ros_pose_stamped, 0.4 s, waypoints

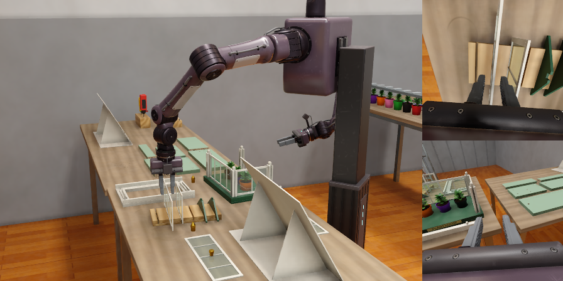R 294 -276 140, 78 56 -26, 59 -81 0, 34. L 422 440 110, 0 0 -100, -72 -69 0, 26. Base. Camera -582 1760 732, 51 -82 -26, -85 -52 -1
right_pose: {position: {x: 0.2940, y: -0.2757, z: 0.1401}, orientation: {x: -0.756, y: -0.246, z: -0.578, w: 0.186}}
right_gripper: {position: 0.0342}
left_pose: {position: {x: 0.4218, y: 0.4401, z: 0.1097}, orientation: {x: 0.920, y: -0.391, z: -0.001, w: 0.002}}
left_gripper: {position: 0.0264}
base: {forward: 0.0000, left: 0.0000, turn_left: 0.000}

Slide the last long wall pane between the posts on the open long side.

right_pose: {position: {x: 0.2938, y: -0.2766, z: 0.1398}, orientation: {x: -0.754, y: -0.244, z: -0.580, w: 0.188}}
left_pose: {position: {x: 0.4221, y: 0.4404, z: 0.0983}, orientation: {x: 0.918, y: -0.396, z: 0.001, w: 0.001}}
base: {forward: -0.0001, left: 0.0001, turn_left: 0.000}
